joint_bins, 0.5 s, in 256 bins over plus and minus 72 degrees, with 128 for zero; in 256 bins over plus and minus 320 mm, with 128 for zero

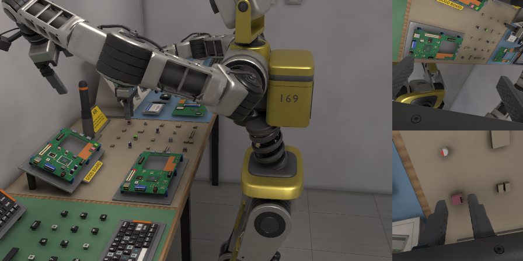R joints 71 51 -81 66 -98 80 14, 521 -391 889, 0 0 -100, 0 100 0, 28. L joints 126 43 -109 74 -36 91 -139, 475 180 1243, -9 -54 -83, 16 -83 53, 110. Torso joints 461. Base. Camera -37 1197 1569, 17 -90 -41, -98 -18 -2

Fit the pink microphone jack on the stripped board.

125 126 128 125 128 125 126 64 128 128 128 128 128 128 128 255 128 128 128 128
